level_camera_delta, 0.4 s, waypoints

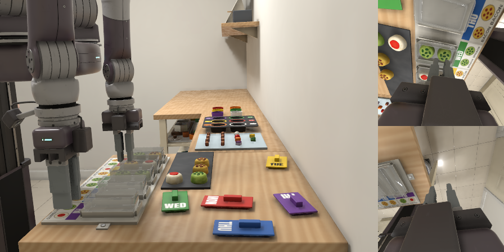R -211 221 600, 0 100 0, -9 0 -100, 28. L -178 254 974, 1 100 0, -100 1 8, 15. Base. Camera 330, -1 18 98, 100 4 0

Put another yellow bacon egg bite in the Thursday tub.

R501500500 L637504571500501500535 B500500500
